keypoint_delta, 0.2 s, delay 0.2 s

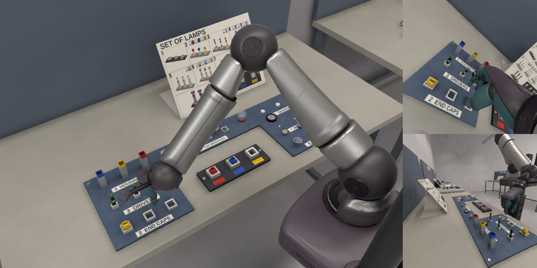R -179 880 638, 0 100 1, -53 -1 85, 18, tips 15 24 125, 15 70 125, 6 44 74, -10 40 66, -21 40 59. Camera 962, -2 70 71, 100 3 0

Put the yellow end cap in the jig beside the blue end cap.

R429531447497500501502501494t500500500i500500500m500500500l500500500
